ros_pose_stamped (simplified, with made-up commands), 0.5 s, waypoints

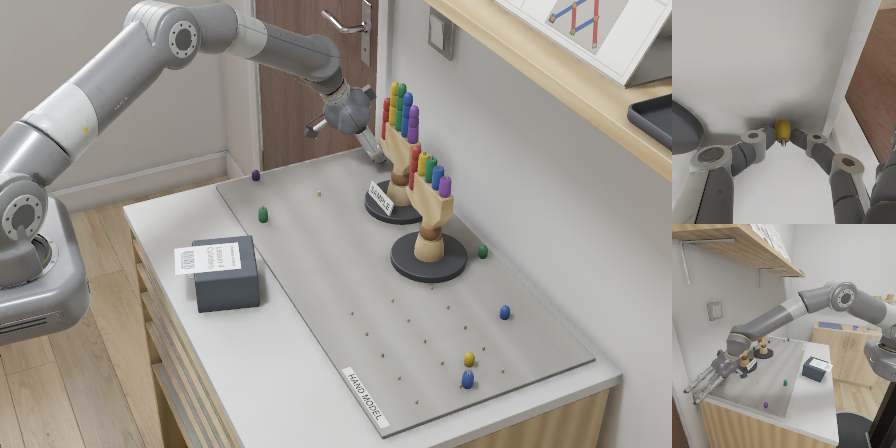R 829 354 37, 50 2 -86, 7 100 7, 15, tips 0 -21 176, 30 124 157, 0 17 179, -30 124 157. Base. Camera 100 -1262 1127, 30 75 -59, 93 -37 0
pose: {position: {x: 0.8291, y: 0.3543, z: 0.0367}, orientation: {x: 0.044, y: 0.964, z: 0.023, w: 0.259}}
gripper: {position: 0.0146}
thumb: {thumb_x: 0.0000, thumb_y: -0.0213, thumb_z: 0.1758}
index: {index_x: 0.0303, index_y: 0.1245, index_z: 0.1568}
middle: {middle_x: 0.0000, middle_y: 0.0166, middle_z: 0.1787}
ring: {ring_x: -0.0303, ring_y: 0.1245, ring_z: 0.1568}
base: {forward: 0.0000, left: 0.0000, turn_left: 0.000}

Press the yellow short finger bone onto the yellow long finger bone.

pose: {position: {x: 0.8261, y: 0.3545, z: 0.0522}, orientation: {x: 0.057, y: 0.964, z: 0.019, w: 0.259}}
gripper: {position: 0.0003}
thumb: {thumb_x: 0.0000, thumb_y: 0.0040, thumb_z: 0.1637}
index: {index_x: 0.0303, index_y: 0.1107, index_z: 0.1678}
middle: {middle_x: 0.0000, middle_y: -0.0216, middle_z: 0.1568}
ring: {ring_x: -0.0303, ring_y: 0.1109, ring_z: 0.1679}
base: {forward: 0.0001, left: 0.0000, turn_left: 0.000}
